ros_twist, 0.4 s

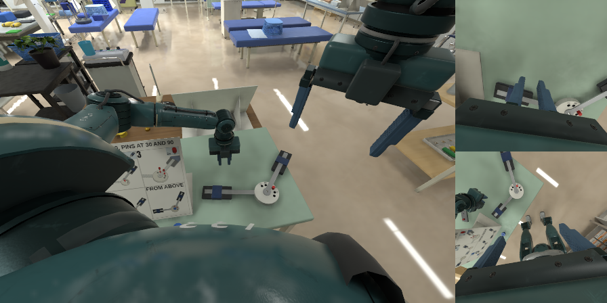R 353 4 465, 0 0 -100, 0 -100 0, 110. L 460 278 90, 0 1 -100, 59 -80 -1, 26. Base. Head 31 49. Camera 96 41 647, 56 34 -75, 52 -85 0

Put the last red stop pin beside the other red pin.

right_twist: {linear: {x: 0.000, y: 0.000, z: 0.000}, angular: {x: 0.00, y: 0.00, z: 0.00}}
right_gripper: {position: 0.110}
left_twist: {linear: {x: -0.040, y: 0.228, z: 0.002}, angular: {x: 0.01, y: 0.01, z: 0.69}}
left_gripper: {position: 0.026}
cmd_vel: {linear: {x: 0.000, y: 0.000}, angular: {z: 0.000}}
head: {pan: 0.00, tilt: 0.00}
